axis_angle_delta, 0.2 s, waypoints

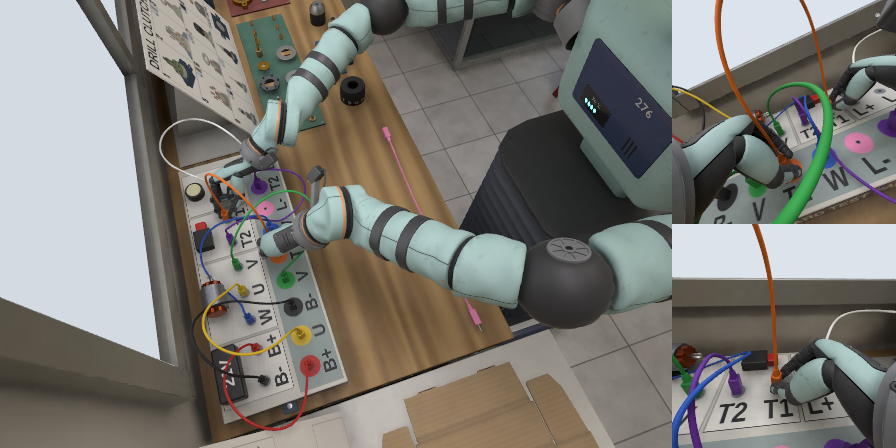R 752 -139 48, 30 62 -72, 90 -43 0, 0, tips 12 33 104, 13 51 106, 5 37 52. L 677 -40 64, 7 -37 -93, -98 -17 0, 5, tips 12 -24 104, 15 -45 101, 5 -37 64. Base. Camera 649 291 746, -11 -44 -89, -95 30 -3

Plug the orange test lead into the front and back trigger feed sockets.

right position: 0.1 0.1 -0.2; rotation: 0.81 0.58 -0.11 0.3; gripper: 0.1; thumb: 0.5 3.3 -2.0; index: 0.8 -3.7 -2.3; middle: 0.0 0.0 0.0
left position: 0.5 0.7 -0.3; rotation: 0.46 0.09 0.88 0.4; gripper: 2.1; thumb: 0.0 0.0 0.0; index: -0.5 -3.3 0.3; middle: 0.0 0.0 -0.1
base: 0.0 0.0 0.0
